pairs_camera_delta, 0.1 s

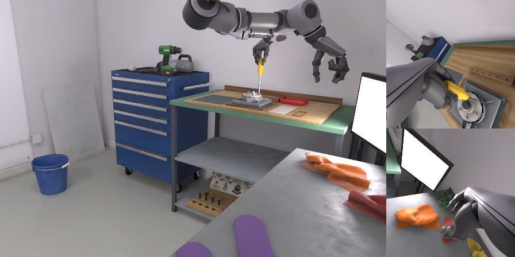R 440 -164 1003, -2 96 29, 100 2 -2, 41, tips 15 19 124, 23 75 126, 5 75 125, -11 40 66, -27 38 59. L 402 -389 1808, -7 97 25, 41 25 -87, 20, tips 14 -28 124, 22 -64 125, 5 -62 125, -12 -43 56, -28 -40 50. Base. Camera 1243, 1 -96 -29

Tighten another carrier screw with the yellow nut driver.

R: position x=-1 y=+0 z=+0 rotation rx=+0.1 ry=+0.1 rz=+0.1 grip=+1 thumb thumb_x=+0 thumb_y=+0 thumb_z=+0 index index_x=+0 index_y=+0 index_z=+0 middle middle_x=+0 middle_y=+1 middle_z=+0 ring ring_x=+0 ring_y=+0 ring_z=+0 little little_x=+0 little_y=+0 little_z=+0 | L: position x=-2 y=+3 z=-1 rotation rx=-0.4 ry=+28.5 rz=+8.5 grip=-15 thumb thumb_x=+5 thumb_y=-37 thumb_z=-16 index index_x=-2 index_y=+22 index_z=-9 middle middle_x=+0 middle_y=+15 middle_z=-7 ring ring_x=+0 ring_y=+0 ring_z=+0 little little_x=+0 little_y=+0 little_z=+0 | base forward=+0 left=+0 turn_left=+0.0
